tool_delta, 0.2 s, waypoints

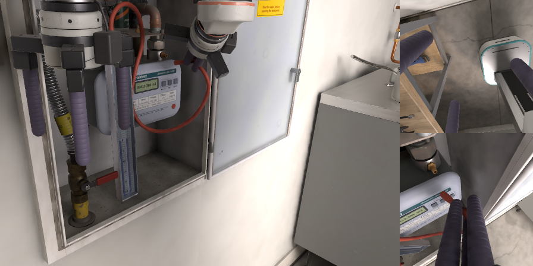R -7 158 768, -20 57 80, 54 -62 58, 10. L -147 190 429, 0 100 0, 68 0 73, 116. Camera 1236, 2 39 92, 100 -4 0

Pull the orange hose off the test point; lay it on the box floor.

R488490501502501501490 L500500500500500500500
